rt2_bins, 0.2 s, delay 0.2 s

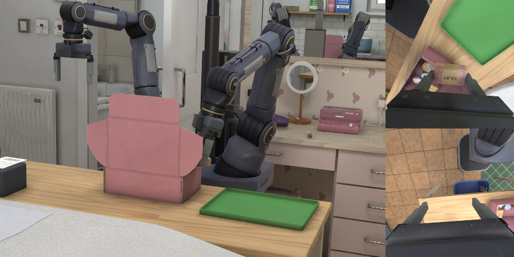R 275 -386 280, 0 0 -100, 0 100 0, 110. L 492 149 124, 15 -21 -96, 83 56 1, 75. Base. Camera 2134 716 567, -92 -33 -21, -34 94 3

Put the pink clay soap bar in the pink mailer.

0 128 128 128 128 128 128 0 132 112 127 129 128 166 93 128 128 128
